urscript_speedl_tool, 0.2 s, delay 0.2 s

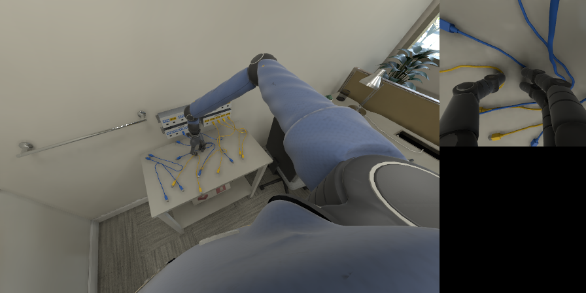R -160 886 663, 0 100 -1, 59 1 81, 29, tips 0 -26 177, 15 26 180, -15 25 179. Base. Head -27 51. Camera 912, 0 78 63, 100 0 0

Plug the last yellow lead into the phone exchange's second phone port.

speedl(in_tool([-0.004, -0.002, -0.123, 0.00, 0.00, 0.00]), a=5)
rq_move(214)
set_thumb([0.000, 0.000, 0.000])
set_index([0.000, -0.008, -0.003])
set_middle([0.000, 0.000, 0.000])
set_base([0.000, 0.000, 0.00])
set_head([0.00, 0.00])
